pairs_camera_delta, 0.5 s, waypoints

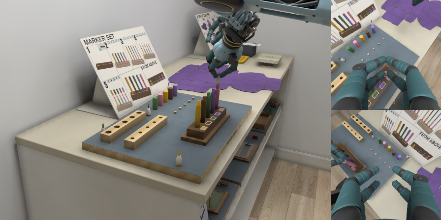R 183 -247 1195, -53 83 14, -32 -36 88, 27, tips 19 -22 131, 19 22 131, -19 22 131, -19 -22 131. L 170 -130 1054, -17 50 85, 97 -6 23, 0, tips 19 7 130, 19 -7 131, -19 -10 131, -19 10 131. Base. Camera 456, 3 -93 -37

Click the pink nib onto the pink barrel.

R: position x=+0 y=+0 z=-1 rotation rx=+0.1 ry=+0.0 rz=+0.0 thumb thumb_x=+0 thumb_y=+0 thumb_z=+0 index index_x=+0 index_y=+0 index_z=+0 middle middle_x=+0 middle_y=+0 middle_z=+0 ring ring_x=+0 ring_y=+0 ring_z=+0 | L: position x=-1 y=+8 z=+3 rotation rx=+0.2 ry=+0.0 rz=+0.0 thumb thumb_x=+0 thumb_y=-2 thumb_z=+0 index index_x=+0 index_y=+3 index_z=-1 middle middle_x=+0 middle_y=+6 middle_z=-2 ring ring_x=+0 ring_y=-5 ring_z=-2 | base forward=+0 left=+0 turn_left=+0.0
